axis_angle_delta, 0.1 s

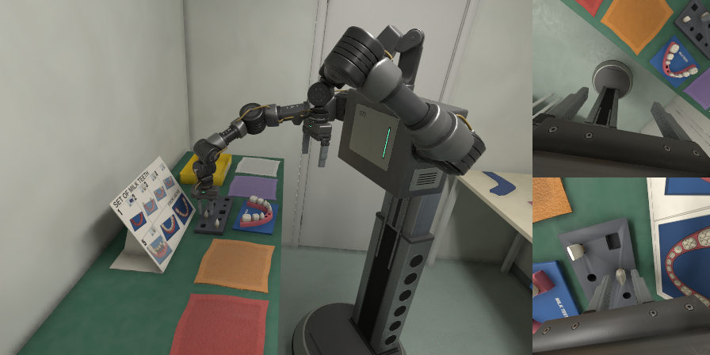R 626 -365 857, 0 0 -100, 92 -38 0, 34. L 313 -47 1213, 0 0 -100, 0 -100 0, 110. Base. Camera 804 818 1588, -32 -85 -43, -94 33 6

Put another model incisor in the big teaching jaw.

right position: 0.0 0.0 -1.4; rotation: -0.40 -0.83 0.39 0.1
left position: 0.0 0.0 0.0
